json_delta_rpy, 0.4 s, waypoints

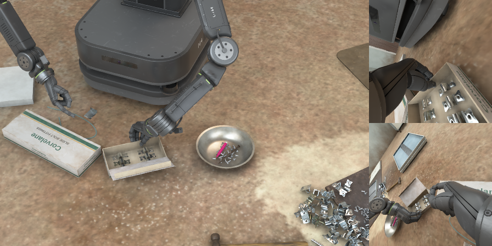R 455 -41 207, -30 91 -30, 82 8 -56, 0, tips 27 66 80, 24 92 102, 5 34 54, -8 32 49, -18 32 46. L 405 159 34, 22 -22 -95, 71 71 0, 0, tips 13 -38 104, 18 -49 105, 3 -51 105, -11 -52 102, -23 -47 92. Camera 1614 775 1482, -66 -25 -71, -36 93 1

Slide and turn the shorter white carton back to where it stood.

{"right": {"position": {"x": 0.0, "y": 0.1, "z": 0.0}, "thumb": {"thumb_x": -0.2, "thumb_y": -0.2, "thumb_z": -0.1}, "index": {"index_x": 0.1, "index_y": -0.2, "index_z": -0.8}, "middle": {"middle_x": 0.0, "middle_y": 0.0, "middle_z": -0.1}, "ring": {"ring_x": -0.1, "ring_y": 0.0, "ring_z": -0.2}, "little": {"little_x": 0.3, "little_y": 0.0, "little_z": -0.1}}, "left": {"position": {"x": 63.9, "y": 48.8, "z": 0.2}, "rotation": {"roll": 0.0, "pitch": -0.4, "yaw": 29.1}, "thumb": {"thumb_x": 1.3, "thumb_y": -10.6, "thumb_z": -4.1}, "index": {"index_x": -0.5, "index_y": 6.2, "index_z": -2.1}, "middle": {"middle_x": 0.1, "middle_y": 2.9, "middle_z": -1.0}, "ring": {"ring_x": 0.1, "ring_y": 0.9, "ring_z": -0.2}, "little": {"little_x": -0.1, "little_y": 0.0, "little_z": 0.0}}}
